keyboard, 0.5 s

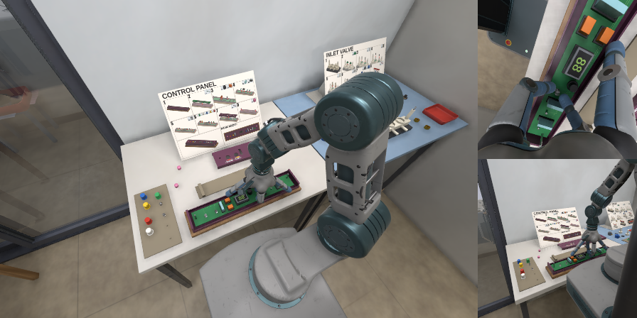R 72 707 382, 0 100 -1, -6 1 100, 16, tips 0 -18 158, 112 0 148, 0 17 158, -117 0 144. Base. Head -23 52. Camera 759, 0 79 61, 100 0 0

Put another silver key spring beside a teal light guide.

> a48 r29 s3 q12 index 11 0 -8 ring -4 0 -3
